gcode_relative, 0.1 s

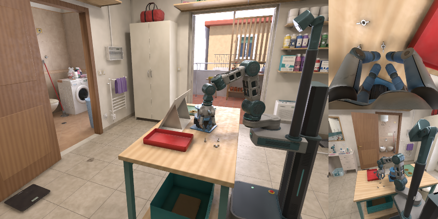R 466 270 102, 0 0 -100, 90 -44 0, 24, tips 0 -22 157, 21 0 157, 0 21 157, -21 0 157. Base. Camera 291 1434 585, 36 -88 -29, -93 -38 -1

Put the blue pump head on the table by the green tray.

G91 G1 X3.7 Y-14.7 Z20.5 A0.1 B-0.2 C-0.2 S25.3
